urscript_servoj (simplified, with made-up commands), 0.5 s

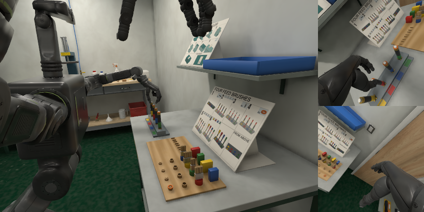R joints 153 72 -85 94 -81 115 -156, 324 -422 498, 1 0 -100, 100 -1 1, 96, tips 15 -12 123, 21 106 124, 4 106 125, -13 107 122, -28 104 102. L joints 60 86 -47 107 95 -63 -5, 442 403 171, -2 -2 -100, -91 42 1, 26, tips 15 -26 125, 23 -68 125, 6 -68 125, -10 -40 66, -21 -39 60. Torso joints 252. Base. Camera 255 -701 462, 19 94 -28, 97 -22 -7
right: servoj([2.6777, 1.2612, -1.4876, 1.6381, -1.4205, 2.0035, -2.7208])
right: rq_move(0)
right: set_thumb([0.015, -0.012, 0.123])
right: set_index([0.021, 0.106, 0.124])
right: set_middle([0.004, 0.106, 0.125])
right: set_ring([-0.013, 0.107, 0.122])
right: set_little([-0.028, 0.104, 0.102])
left: servoj([1.0470, 1.4992, -0.8189, 1.8707, 1.6508, -1.0996, -0.0841])
left: rq_move(185)
left: set_thumb([0.015, -0.026, 0.125])
left: set_index([0.023, -0.068, 0.125])
left: set_middle([0.006, -0.068, 0.125])
left: set_ring([-0.010, -0.040, 0.066])
left: set_little([-0.021, -0.039, 0.060])
set_torso([0.252])
set_base([0.000, 0.000, 0.0000])

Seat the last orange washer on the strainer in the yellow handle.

right: servoj([2.6785, 1.2601, -1.4871, 1.6364, -1.4205, 2.0044, -2.7212])
left: servoj([1.1987, 1.3089, -0.9109, 2.1390, 1.4206, -1.2098, 0.3217])
left: rq_move(186)
left: set_thumb([0.015, -0.027, 0.125])
left: set_index([0.024, -0.068, 0.126])
left: set_middle([0.006, -0.067, 0.125])
left: set_little([-0.022, -0.039, 0.060])
set_base([0.000, 0.000, -0.0002])
